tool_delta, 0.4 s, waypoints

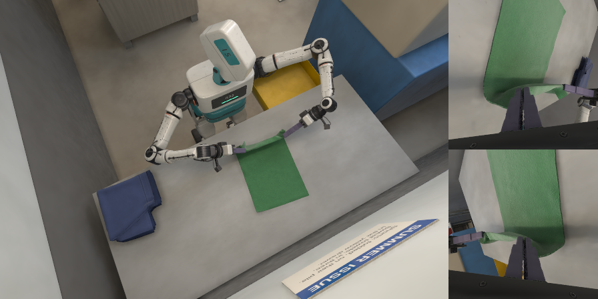R 66 1236 428, 71 66 25, -70 71 11, 4. L 300 1233 517, -66 69 -29, -45 -68 -57, 4. Base. Camera 2154, -2 94 33, 100 2 0

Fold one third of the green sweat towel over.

R518506504502501526496 L519497507498504472496
